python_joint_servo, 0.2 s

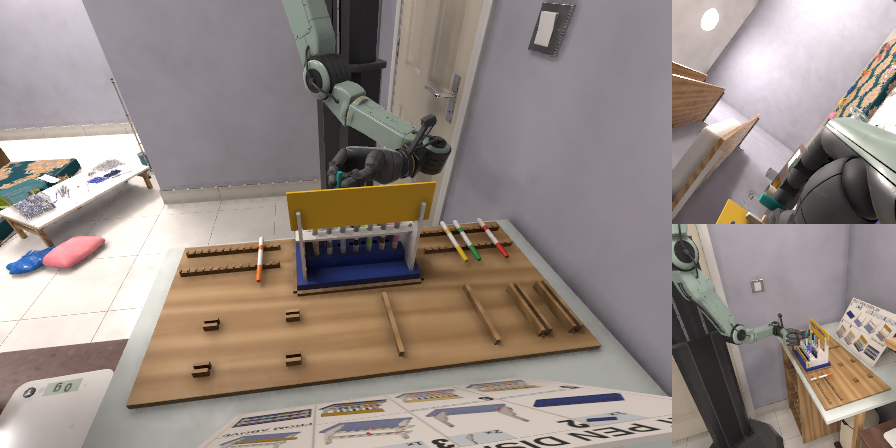R joints -108 16 59 -85 -111 -165, 189 477 187, 82 57 2, 57 -82 0, 0, tips 20 44 148, 22 69 150, 8 53 78, -13 51 69. Torso joints 788. Base. Camera 453 913 489, -39 -68 -62, -86 51 -1
arm.servo_j([-1.893, 0.288, 1.036, -1.492, -1.930, -2.873])
arm.gripper.move(0.000)
arm.move_thumb(0.020, 0.044, 0.148)
arm.move_index(0.022, 0.069, 0.150)
arm.move_middle(0.008, 0.053, 0.078)
arm.move_ring(-0.013, 0.051, 0.069)
torso.move(0.788)
base.move(0.000, 0.000, 0.000)

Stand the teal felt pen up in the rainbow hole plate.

arm.servo_j([-1.893, 0.294, 1.015, -1.485, -1.928, -2.856])
arm.move_thumb(0.022, 0.051, 0.146)
arm.move_index(0.022, 0.064, 0.148)
arm.move_middle(0.008, 0.053, 0.077)
